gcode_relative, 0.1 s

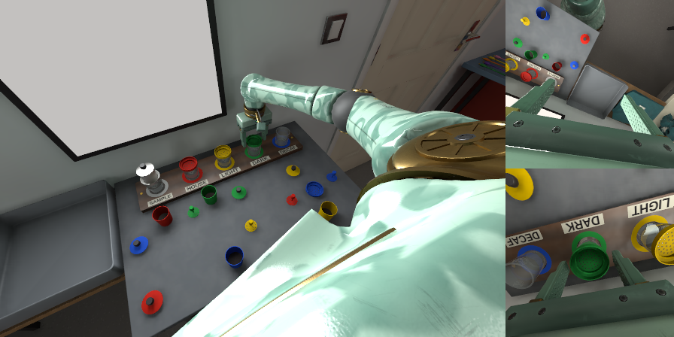R 509 -423 83, 1 1 -100, 26 97 1, 72. L 385 148 470, 0 0 -100, 0 100 0, 110. Base. Head -41 52. Camera 92 -50 630, 46 -41 -79, -66 -75 0

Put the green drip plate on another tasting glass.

T1 G91 G1 X-0.7 Y-0.3 Z1.2
